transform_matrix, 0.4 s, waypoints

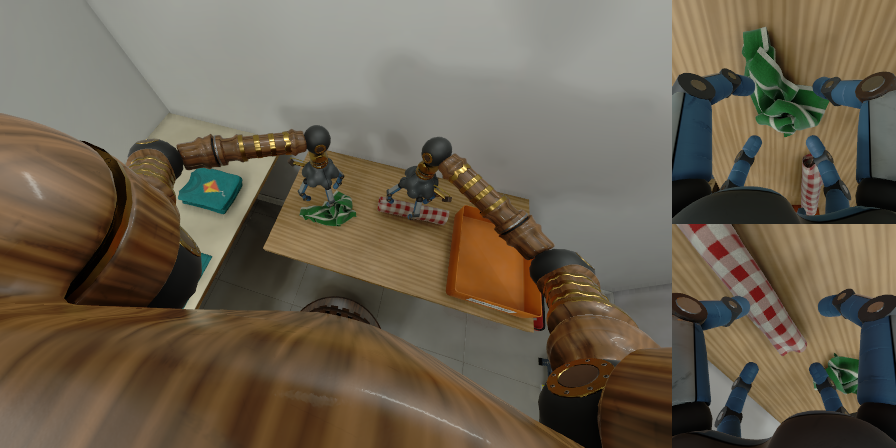R 636 -115 971, 1 0 -100, -29 96 0, 115, tips 0 -67 179, 67 0 179, 0 67 179, -68 0 179. L 574 229 968, 0 0 -100, 71 71 0, 100, tips 0 59 179, 60 0 179, 0 -60 179, -60 0 179. Base. Camera 96 19 1780, 40 13 -91, 30 -95 0
right matrix: -0.958 -0.286 0.011 0.636 -0.286 0.958 0.002 -0.115 -0.011 -0.001 -1.000 0.971; gripper: 0.115; thumb: 0.000 -0.067 0.179; index: 0.067 0.000 0.179; middle: 0.000 0.067 0.179; ring: -0.068 0.000 0.179
left matrix: -0.707 0.707 -0.003 0.574 0.707 0.707 -0.001 0.229 0.002 -0.003 -1.000 0.968; gripper: 0.100; thumb: 0.000 0.059 0.179; index: 0.060 0.000 0.179; middle: 0.000 -0.060 0.179; ring: -0.060 0.000 0.179
base: 0.000 0.000 0.000

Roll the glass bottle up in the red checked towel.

right matrix: -0.958 -0.287 -0.003 0.586 -0.287 0.958 0.000 -0.092 0.003 0.001 -1.000 0.978; thumb: 0.000 -0.068 0.179; middle: 0.000 0.067 0.178; ring: -0.067 0.000 0.179
left matrix: -0.707 0.707 -0.003 0.574 0.707 0.707 0.000 0.229 0.002 -0.002 -1.000 0.968; thumb: 0.000 0.060 0.179
